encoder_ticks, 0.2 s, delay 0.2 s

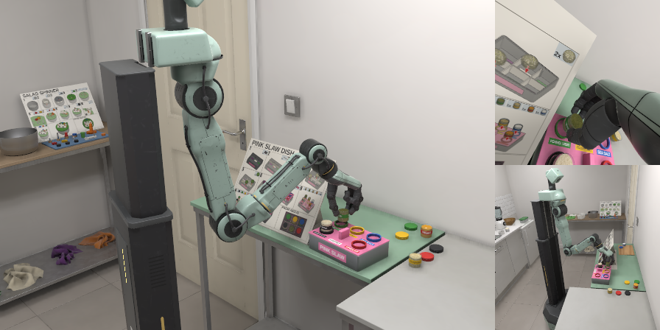R joints 5 4 125 1 -91 -2, 557 -18 118, 1 -1 -100, 100 -4 1, 31, tips 20 30 149, 31 80 150, 8 80 150, -13 51 68. Torso joints 701. Base. Camera -447 -1449 891, 39 86 -33, 90 -43 -4
2104,2090,3473,2060,1007,2022,31,20,30,149,31,80,150,8,80,150,-13,51,68,701,0,0,2048

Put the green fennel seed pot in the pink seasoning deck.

2095,2085,3480,2058,1000,2029,16,20,38,147,31,77,149,8,76,149,-14,52,67,701,0,0,2048
